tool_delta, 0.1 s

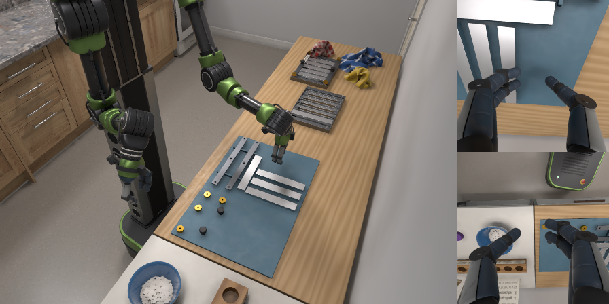R -277 819 671, 0 100 0, 38 0 93, 39, tips 0 -28 145, 12 27 147, -12 27 147. L 206 955 972, 1 100 0, 44 0 90, 39, tips 0 29 146, 12 -27 146, -12 -27 147. Base. Camera 1904, 0 69 72, 100 0 0

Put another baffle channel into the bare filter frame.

R500500500t500500500i500499500m500500500 L501450520500501500500t500500500i500501500m500500500 B500500500
